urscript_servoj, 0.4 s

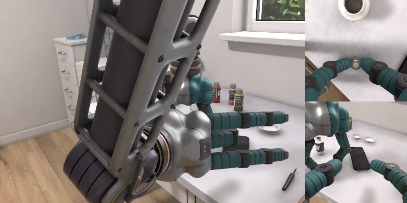R joints 21 69 5 119 -33 -71 54, 768 -73 158, 88 39 -27, 43 -89 12, 59, tips 0 -45 231, 37 164 207, 0 43 234, -37 164 207. L joints -13 79 -18 60 -3 44 155, 839 69 28, 0 0 -100, 82 -57 0, 20, tips 0 25 231, 37 -125 232, 0 -23 234, -37 -142 224. Torso joints 187. Camera 358 -482 440, 52 79 -34, 82 -57 -6
servoj([0.3737, 1.2017, 0.0923, 2.0776, -0.5774, -1.2368, 0.9403]) # right
rq_move(180) # right
set_thumb([0.000, -0.045, 0.231]) # right
set_index([0.037, 0.164, 0.207]) # right
set_middle([0.000, 0.043, 0.234]) # right
set_ring([-0.037, 0.164, 0.207]) # right
servoj([-0.2188, 1.3831, -0.3215, 1.0502, -0.0441, 0.7661, 2.7137]) # left
rq_move(230) # left
set_thumb([0.000, 0.025, 0.231]) # left
set_index([0.037, -0.125, 0.232]) # left
set_middle([0.000, -0.023, 0.234]) # left
set_ring([-0.037, -0.142, 0.224]) # left
set_torso([0.187])

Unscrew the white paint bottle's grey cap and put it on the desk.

set_index([0.037, 0.163, 0.207]) # right
servoj([-0.2173, 1.3849, -0.3206, 1.0502, -0.0443, 0.7633, 2.7118]) # left
rq_move(222) # left
set_thumb([0.000, 0.029, 0.231]) # left
set_middle([0.000, -0.026, 0.234]) # left
set_ring([-0.037, -0.143, 0.224]) # left
